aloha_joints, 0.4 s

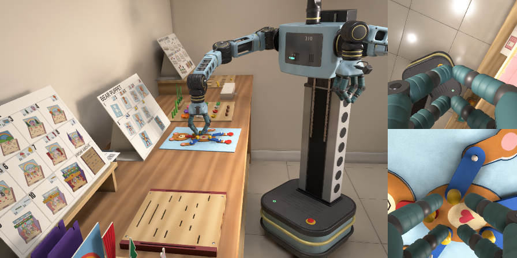R joints 83 19 -101 52 -87 74 72, 605 -160 815, 2 2 -100, -78 63 0, 21, tips 19 -17 132, 19 20 132, -19 13 131, -19 -12 131. L joints 94 92 -78 129 -80 102 13, 340 354 1004, 0 0 -100, 91 -41 0, 0, tips 19 6 130, 19 -7 130, -19 -8 130, -19 5 130. Torso joints 660. Base. Camera 1370 917 1343, -52 -77 -37, -81 58 -7
[1.635, 1.613, -1.356, 2.247, -1.394, 1.789, 0.235, 0.00, 0.019, 0.006, 0.130, 0.019, -0.007, 0.130, -0.019, -0.008, 0.130, -0.019, 0.005, 0.130, 1.449, 0.340, -1.759, 0.906, -1.513, 1.289, 1.249, 0.18, 0.019, -0.017, 0.132, 0.019, 0.020, 0.132, -0.019, 0.013, 0.131, -0.019, -0.012, 0.131, 0.660, 0.000, 0.000, 0.000]

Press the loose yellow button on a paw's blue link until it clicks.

[1.635, 1.613, -1.356, 2.248, -1.394, 1.789, 0.235, 0.00, 0.019, 0.005, 0.130, 0.019, -0.003, 0.129, -0.019, -0.005, 0.129, -0.019, 0.001, 0.128, 1.461, 0.347, -1.756, 0.922, -1.510, 1.300, 1.257, 0.17, 0.019, -0.018, 0.131, 0.019, 0.018, 0.131, -0.019, 0.017, 0.131, -0.019, -0.017, 0.131, 0.660, 0.000, 0.000, 0.000]
